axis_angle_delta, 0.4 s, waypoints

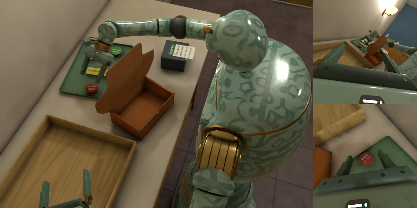R 649 -76 90, 19 70 -69, 96 -27 0, 75. L 443 410 268, 48 -87 -7, -83 -48 28, 110. Base. Camera 107 622 1071, 19 -55 -82, -94 -34 0

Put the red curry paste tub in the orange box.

right position: 0.1 1.0 -6.3; rotation: -0.06 0.15 -0.99 0.5; gripper: 6.7
left position: 0.0 0.0 0.0
base: 0.0 0.0 0.0
